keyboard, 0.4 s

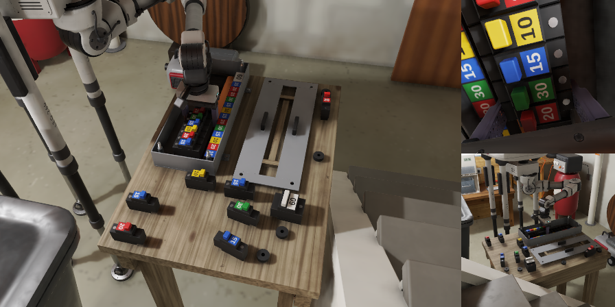R -117 821 875, 0 100 1, -97 0 24, 75. Base. Camera 856, -3 74 67, 100 4 0

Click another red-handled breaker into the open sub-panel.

> f9 x10
